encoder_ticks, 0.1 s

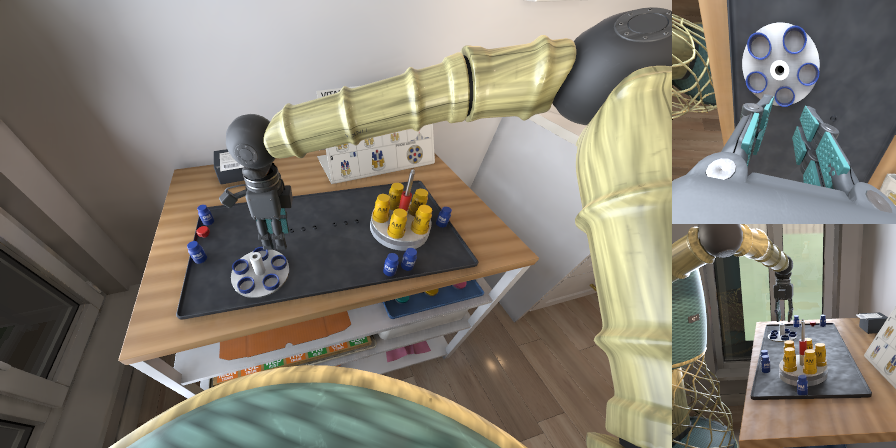R joints 114 0 79 108 111 73 -5, 480 273 922, 0 0 -100, 95 30 0, 38. Torso joints 523. Camera 128 23 1373, 67 20 -71, 29 -96 0
3347,2050,2951,3277,3309,2883,1987,38,523

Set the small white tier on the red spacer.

3351,2004,2951,3266,3308,2864,2058,38,523
